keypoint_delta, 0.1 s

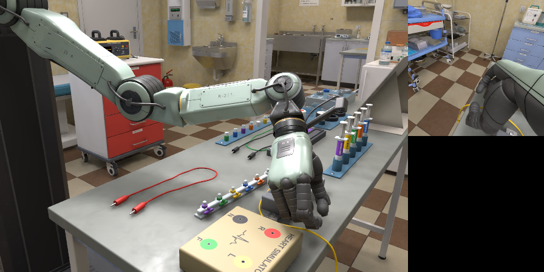R 208 335 504, 38 88 -26, -53 -2 -85, 12, tips 22 34 129, 23 79 130, 8 52 90, -13 49 80. Base. Camera 375, 0 33 94, 100 -1 0

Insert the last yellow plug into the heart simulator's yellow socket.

R506522503503498501497498494t500500500i500500500m500500500r500500499 B500500500
